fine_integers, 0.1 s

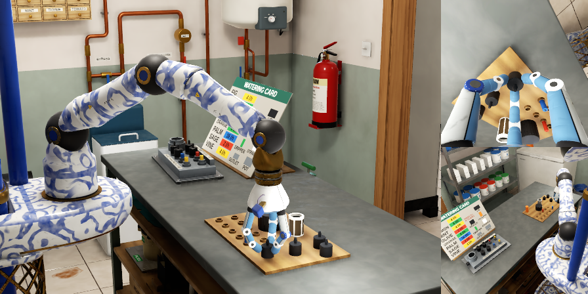R 397 -495 45, 1 1 -100, -31 95 1, 24, tips 0 -20 146, 19 11 146, -15 9 146. Base. Camera -233 -1672 620, 39 89 -25, 91 -41 -2
39666,-49525,4469,-4872,30956,110,2361,0,-1971,14620,1922,1090,14609,-1504,914,14617,0,0,0

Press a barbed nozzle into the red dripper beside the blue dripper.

40198,-46643,6241,-4876,30957,112,776,0,-355,13780,-217,-74,13365,510,-350,13291,10,3,0
